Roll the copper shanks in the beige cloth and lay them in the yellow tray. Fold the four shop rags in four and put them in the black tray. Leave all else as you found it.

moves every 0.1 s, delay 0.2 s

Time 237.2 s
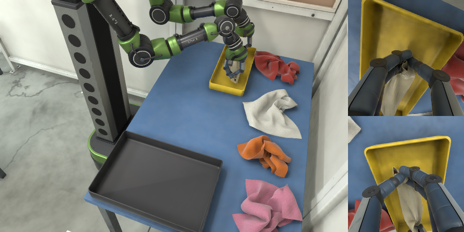C549 R565703489498600501408498539000t500493645i512497645m488504647e467663477 L584708540498600500599502487000t500507645i512502646m488495647e486669567

R500503499 L501504499
hold
R499500499
hold
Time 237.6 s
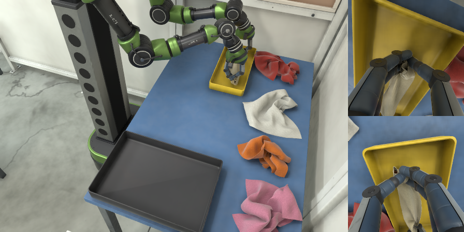C549 R566706489498600501408498539000t500493645i512497645m488504647e467663477 L585711540498600500599502487000t500507645i512502646m488495647e486669567

hold
hold
hold
R498499500 L498500500
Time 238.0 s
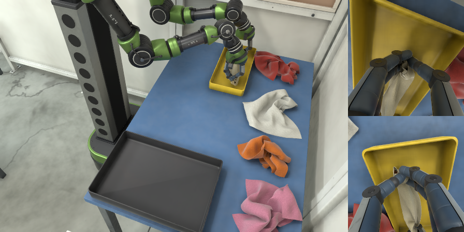C549 R566707489498600501408498539000t500493645i512497645m488504647e467663477 L585712540498600500599502487000t500507645i512502646m488495647e486669567

R498500500
R497502501 L498501500
R496503501 L497502500
R496504501 L497503500
R495505501 L497503500
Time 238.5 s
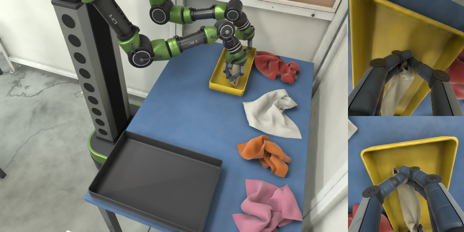C549 R565707489498600501408498539000t500493645i512497645m488504647e466663477 L584712540498600500599502487000t500507645i512502646m488495647e486669567

R496505501 L497503500
R495506501 L497503500
R496506501 L497502500
R495506501 L497502500
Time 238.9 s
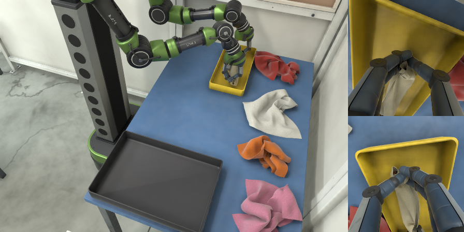C549 R564709489498600501408498539000t500493645i512497645m488504647e465663477 L584713540498600500599502487000t500507645i512502646m488495647e485669567

R495506501 L497502500
R494505501 L496502501
R494505501 L496502501
R494505502 L496501501
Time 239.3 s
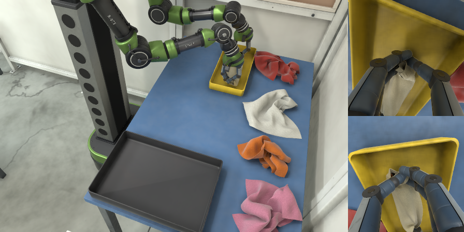C549 R563711490498600501408498539000t500493645i512497645m488504647e464664477 L583714540498600500599502487000t500507645i512502646m488495647e484669567

R494505502 L496501500
R494505502 L495501501
R494504501 L495502501
R494504502 L495502501
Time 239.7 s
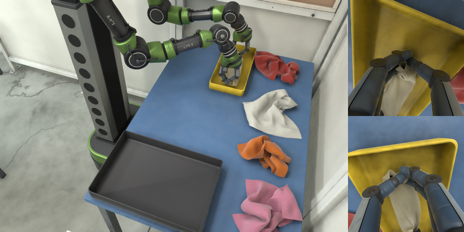C549 R561713490498600501408498539000t500493645i512497645m488504647e462664477 L582715541498600500599501488000t500507645i512502646m488495647e483670568

R495504502
R496503501 L496501500
R497502501
hold
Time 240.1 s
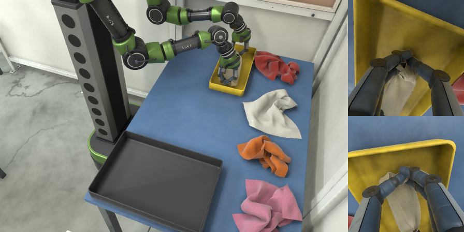C549 R560715491498600501408498539000t500493645i512497645m488504647e461665477 L581716541499600500599501488000t500507645i512502646m488495647e482670568

hold
hold
hold
hold
hold
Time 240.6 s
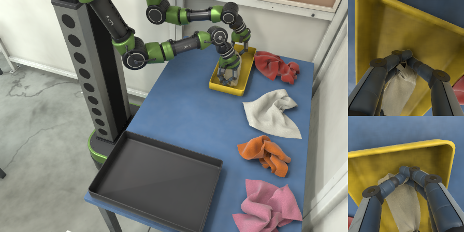C549 R560715491498600501408498539000t500493645i512497645m488504647e461665477 L581716541499600500599501487000t500507645i512502646m488495647e482670568

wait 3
R499499499 L499499501500499500500
R498499498 L500499502
R498499497 L500499503500498500500
R498499496 L500499503
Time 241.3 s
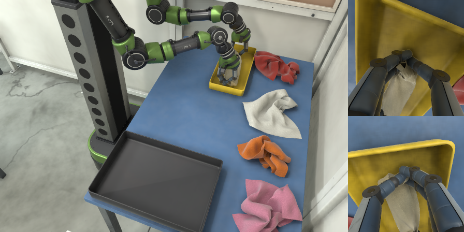C549 R560715491498600501408498539000t500493645i512497645m488504647e461665477 L581716541498600500599502488000t500507645i512502646m488495647e482670568

L500499503
R498499498 L499499502500499500500
L499499501
hold
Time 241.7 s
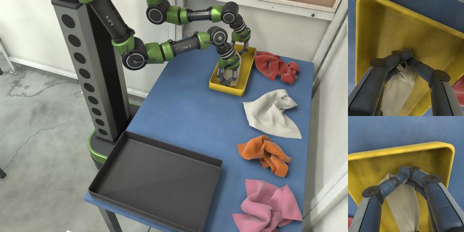C549 R559715490498600501408498539000t500493645i512497645m488504647e460665477 L581716542498600500599502489000t500507645i512502646m488495647e482670568

hold
R499499499t500519490i500490494m500484492 L499500501501500500500t500482490i500511493m500517491
R499499498t500506495i500503498m500496496 L500500501t500494496i500498498m500504496
R499499497t500491499i500519501m500511499 L500499502501499500500t500509500i500481502m500490499
R499499497t500486501i500522502m500516500 L501499503t500514501i500478501m500485499
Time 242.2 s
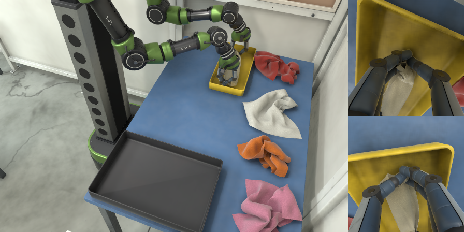C549 R559715490498600501408498539000t500493645i512497645m488504647e460665476 L581716542498600500599502490000t500507645i512502646m488495647e482670568

R499499496t500484502i500518502m500517501 L501498503500498500500t500516502i500481501m500484500
R499499496t500491501m500510501 L501498503t500509501i500491500m500491500
R499499496t500497500m500503500 L501498503500498500500t500503500m500497500
R499498496 L500499503
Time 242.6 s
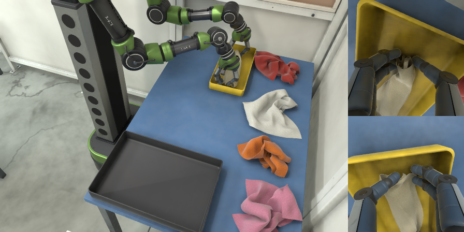C549 R559715489498600501408498539022t500479645i512518647m488519647e460665476 L582716543498600500600502491023t500521645i512481646m488481646e482670568

L500499502t500499500
R499499498 L500499502501499500500
R499499499
hold
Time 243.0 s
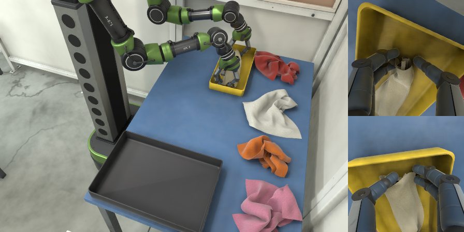C549 R559715488498600501408498539025t500478645i512520647m488521647e460665476 L582716544498600500600502493025t500522645i512480647m488479646e483670568

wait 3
R499499499 L499498499
hold
hold
L498499499
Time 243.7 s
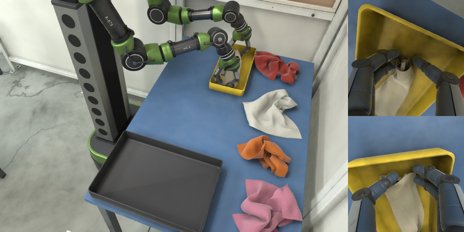C549 R559715488498600501408498539025t500478645i512520647m488521647e460665476 L582715544498600501600502493024t500521645i512480647m488479646e483670568

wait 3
R499495499 L499495500
R499490499 L500490500
R499483499 L500483501
R499478499 L500478501
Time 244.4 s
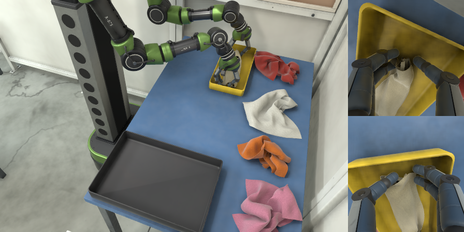C549 R559714487498600501408498539025t500478645i512520647m488521647e460665476 L582715544498600501600502493024t500521645i512480647m488479646e483670568

R499474499 L500474501
R499473499 L500472501
R499472499 L500472501
R499473498 L500473501
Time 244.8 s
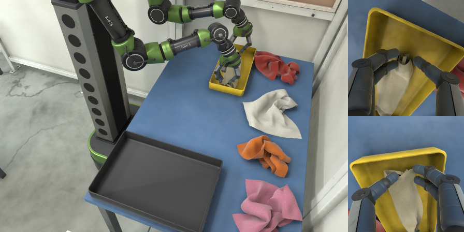C549 R559708487498600501408498539025t500478645i512520647m488521647e460665476 L582709544498600501600502493024t500521645i512480647m488479646e484670568

R498477498 L500477501
R498482499 L500482501
L500488500
R499494500
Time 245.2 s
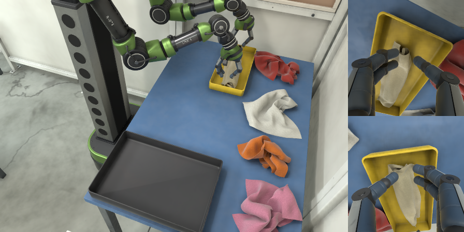C549 R559700487498600501408498539025t500478645i512520647m488521647e462665476 L583700545498600501600502493024t500521645i512480647m488479646e486669567

L499497500
hold
hold
R500500501499499499500t500504500i500496500m500496500 L498500498499501498500t500496500i500504500m500503500
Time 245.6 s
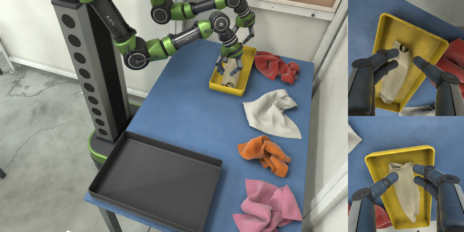C549 R559697487498600501408498539025t500478645i512520647m488521647e462664476 L583698545498600501600502493024t500521645i512480647m488479646e487669567

R501501503499499497500i500495500m500495500 L497500496499501497500t500495500i500505500m500504500
R502502505498499496500t500504500i500495500m500495500 L496502493499502496500t500495500i500505500
R502503507498499494500t500505500i500495500m500495500 L495503491499503495500t500495500i500505500m500504500
R503504509498498494500i500495500m500495500 L494504490499504494500t500495500i500505500m500504500
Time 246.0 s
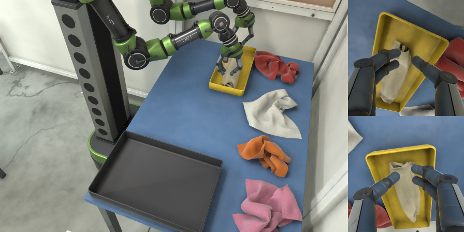C549 R560697487500600500408500538019t500481645i512516647m488517647e462664476 L583698544500600500600500493018t500517645i512483647m488482646e486669567

R504505509498498493500t500505500i500495500m500495500 L494504489498504493500t500495500i500505500m500504500
R504505509498498493500t500505500i500495500m500495500 L494503489498504492500t500495500i500505500m500504500
R504505509497498493500t500505500i500495500m500495500 L494504489498504493500t500495500i500505500m500504500
R504505510497498493500t500505500i500495500m500495500 L494504489499504493500t500495500i500505500m500504500
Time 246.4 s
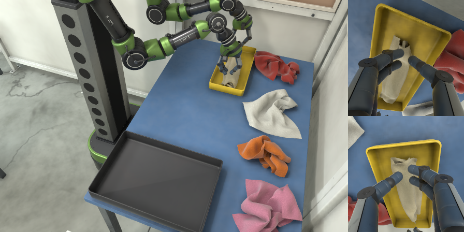C549 R561699490506600498407507537008t500487645i512511647m488512647e460665477 L581699541506600499599494489007t500512645i512489647m488486646e482670568

R504505509498498493500t500505500i500495500m500495500 L494505489499504493500t500496500i500505500m500504500
R504505510498498493500t500505500m500496500 L494504489498504493500m500504500
R504505509498499493500t500505498i500495498m500495498 L494504489498505493500m500504500
R504504509498499493500t500512494i500489495m500490495 L494504488498505493500t500499500m500504500
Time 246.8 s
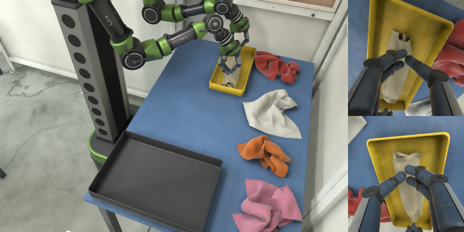C549 R563701493514599495407515534000t500493645i512505647m488506647e458666478 L580701538514599497598486484000t500506646i512494647m488491646e477670570

R504504509498498493500t500517490i500485493m500485493 L494504489498504493500t500496498i500503498m500501499
R504505509497498493500t500513493i500489495m500489495 L494504489498504493500t500490495i500508496m500505497
R504505509497498493500t500505498i500495498m500495498 L494504489498504493500t500484492i500513494m500510495
R503507508498499493500t500500501i500499500m500500501 L494506490499504493500t500489495i500509496m500507497
